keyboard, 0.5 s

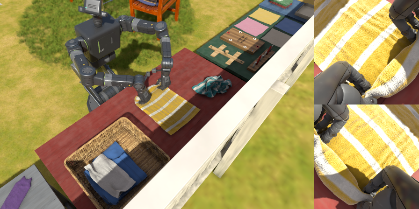R -88 1137 943, -41 82 39, 76 55 -35, 5, tips 17 31 125, 21 51 126, 5 51 125, -13 48 122, -28 49 109. L 31 1137 1058, -41 82 40, -38 -55 75, 6, tips 18 -30 126, 21 -52 126, 5 -52 125, -13 -48 122, -28 -49 109. Base. Camera 1951, 1 79 61, 100 -2 0

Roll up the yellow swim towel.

R> d6 s5 i6 j7 x5 thumb 0 1 -1 index 0 -1 -1 L> d5 s6 i7 j7 x6 thumb 1 -1 -1 index 0 1 -1 middle -1 2 -1
